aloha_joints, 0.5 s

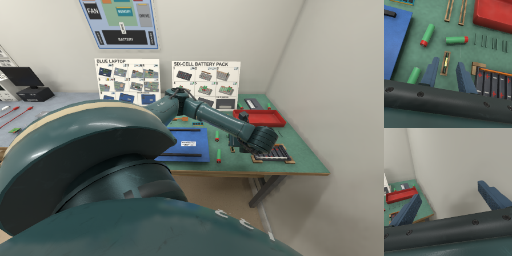R joints 30 126 -13 139 23 -12 -92, 431 -263 435, 93 35 -11, 37 -89 28, 110. L joints 70 43 -86 117 -143 112 120, 460 251 75, 41 53 -74, 79 -62 -1, 34. Torso joints 355. Base. Head 53 42. Camera 79 67 489, 44 59 -67, 80 -60 0
[1.217, 0.745, -1.509, 2.048, -2.496, 1.952, 2.097, 0.31, 0.527, 2.196, -0.219, 2.426, 0.408, -0.205, -1.598, 1.00, 0.355, 0.000, 0.000, 0.000, 0.926, 0.738]

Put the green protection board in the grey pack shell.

[1.282, 0.762, -1.707, 1.952, -2.500, 1.764, 2.159, 0.20, 0.527, 2.199, -0.216, 2.424, 0.411, -0.203, -1.596, 1.00, 0.354, 0.000, 0.000, 0.000, 0.924, 0.738]
